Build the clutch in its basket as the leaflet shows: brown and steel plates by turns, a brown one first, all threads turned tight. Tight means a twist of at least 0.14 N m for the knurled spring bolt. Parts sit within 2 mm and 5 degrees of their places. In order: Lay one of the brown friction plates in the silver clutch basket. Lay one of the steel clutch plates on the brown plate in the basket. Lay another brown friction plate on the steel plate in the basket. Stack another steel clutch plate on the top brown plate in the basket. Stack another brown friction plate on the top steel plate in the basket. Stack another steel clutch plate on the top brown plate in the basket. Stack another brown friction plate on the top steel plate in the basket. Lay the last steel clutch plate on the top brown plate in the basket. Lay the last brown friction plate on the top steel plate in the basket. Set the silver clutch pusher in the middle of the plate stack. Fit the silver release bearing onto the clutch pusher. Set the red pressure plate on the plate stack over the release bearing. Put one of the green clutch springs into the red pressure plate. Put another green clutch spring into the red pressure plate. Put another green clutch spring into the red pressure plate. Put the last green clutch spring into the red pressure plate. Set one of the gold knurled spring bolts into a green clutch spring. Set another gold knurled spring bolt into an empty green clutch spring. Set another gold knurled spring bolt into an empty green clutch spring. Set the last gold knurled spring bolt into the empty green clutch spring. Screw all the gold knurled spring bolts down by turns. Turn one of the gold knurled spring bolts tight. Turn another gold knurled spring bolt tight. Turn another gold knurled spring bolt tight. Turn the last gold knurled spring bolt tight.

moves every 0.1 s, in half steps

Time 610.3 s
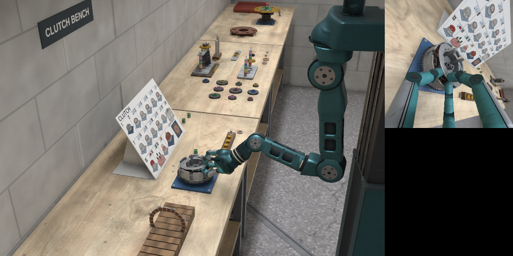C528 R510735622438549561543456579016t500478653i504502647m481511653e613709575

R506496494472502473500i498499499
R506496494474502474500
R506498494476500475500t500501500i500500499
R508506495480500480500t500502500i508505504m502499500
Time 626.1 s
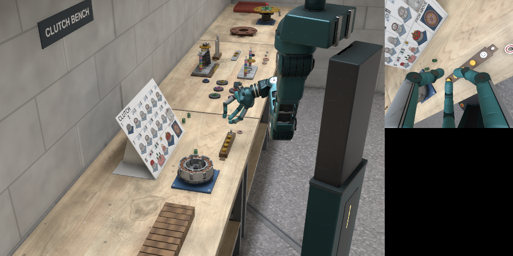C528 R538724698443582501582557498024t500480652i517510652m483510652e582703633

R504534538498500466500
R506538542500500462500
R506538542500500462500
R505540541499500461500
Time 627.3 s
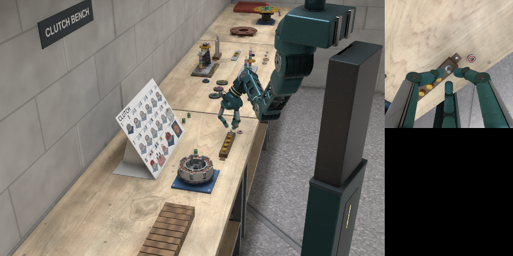C528 R542743717500600500600500498024t500480652i517510652m483510652e571692652

hold
hold
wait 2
R501516498t500505500i496498500m504498500
R501530498
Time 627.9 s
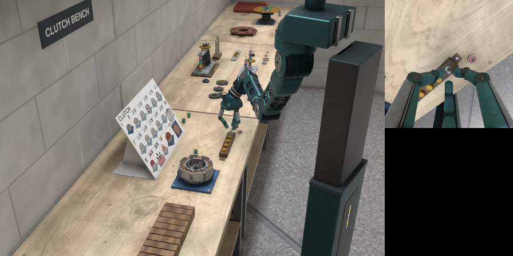C528 R542745717500600500600500498019t500483652i516509652m484509652e571692652

R501532498t500505500i496498500m504498500
R500522500t500505500i496498500m504498500
Rt500505500i496498500m504498500
R500504500t500505500i496498500m504498500
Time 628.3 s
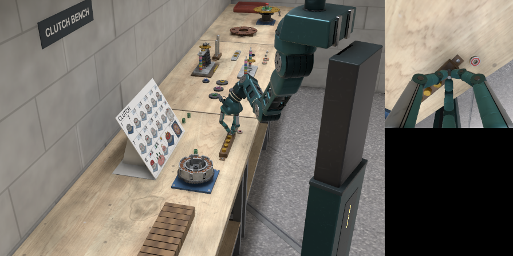C528 R542749717500600500600500498009t500489653i511507653m489507652e571693651

Rt500503500i496497500m504498500
Rt500501499i498499499m501499499
R500500500t500505497i494496496m506496496
Rt500509495i489493493m511494493
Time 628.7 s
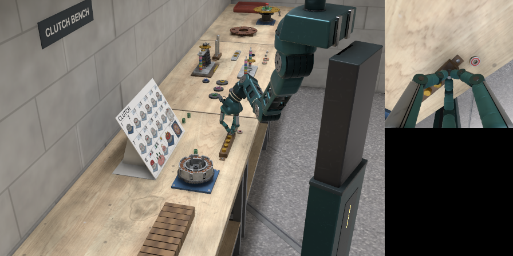C528 R542749717500600500600500498007t500489652i510506653m490506652e571693651

Rt500511494i486492491m513492492
hold
hold
R500484500
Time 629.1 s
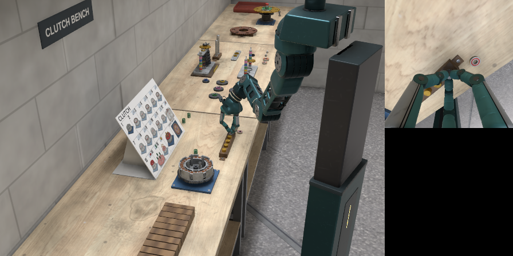C528 R542748717500600500600500498005t500491652i510506652m490506652e571693651

R498466499
R490452486500498500500
R478450467498496499500
R463456439497494498500
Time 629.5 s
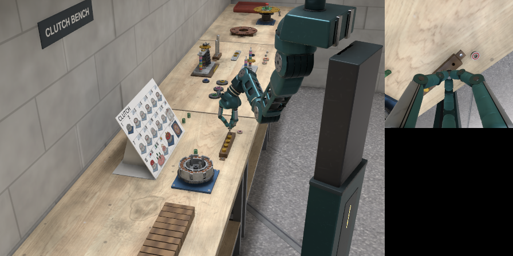C528 R539739712500600500600500500005t500491652i510506652m490506652e570694650

R450466418497492498500
R442472406498490499500
R441476403498488499500
R444476402498490499500
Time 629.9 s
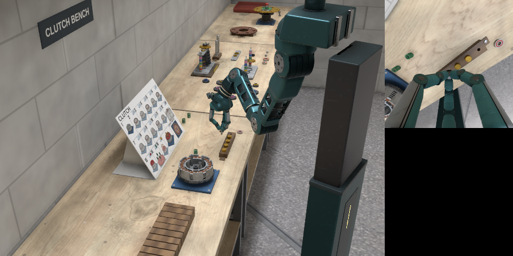C528 R528733693502600499600498507005t500491652i510506652m490506652e567699639

R446478403500490500500
R446478403500490500500
R447478402500490500500
R447478402499492502500
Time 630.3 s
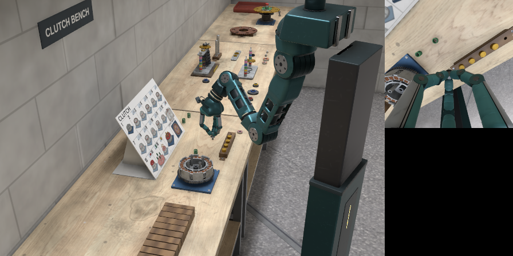C528 R517729673502600500599498514005t500491652i510506652m490506652e564704628

R448480400501492503500
R451482399501492503500
R453484399501492503500
R454488397499492502500
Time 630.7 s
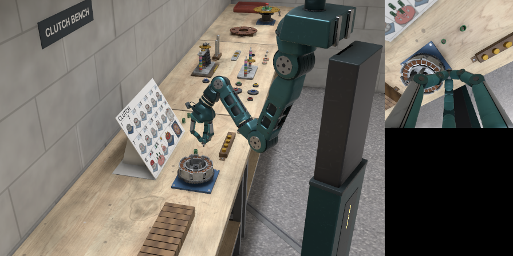C528 R508725655501600501598499519005t500491652i510506652m490506652e562706619

R457492396499492502500
R464504404497494501500
R472516418497496501500
R485528450497496501500
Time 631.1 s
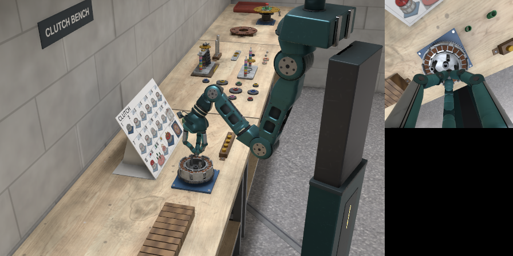C528 R500727634500600500597500524005t500491652i510506652m490506652e563708611

R493532481499498502500
R498522499
hold
hold
